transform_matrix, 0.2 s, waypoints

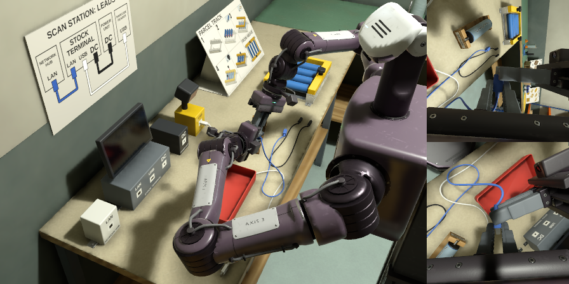R 413 -179 192, 21 37 -90, 44 79 43, 12. L 395 -160 183, -12 -91 -41, -22 -37 90, 15. Base. Camera 54 849 1015, 34 -70 -63, -90 -44 0
right matrix: -0.872 0.442 0.208 0.413 0.489 0.788 0.374 -0.179 0.002 0.428 -0.904 0.192; gripper: 0.012
left matrix: 0.969 -0.215 -0.123 0.395 -0.198 -0.374 -0.906 -0.160 0.149 0.902 -0.405 0.183; gripper: 0.015
base: 0.000 0.000 0.000

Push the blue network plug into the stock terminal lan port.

right matrix: -0.872 0.445 0.206 0.412 0.490 0.791 0.365 -0.179 0.000 0.419 -0.908 0.191; gripper: 0.028
left matrix: 0.970 -0.211 -0.121 0.395 -0.194 -0.368 -0.909 -0.159 0.147 0.905 -0.398 0.183; gripper: 0.000
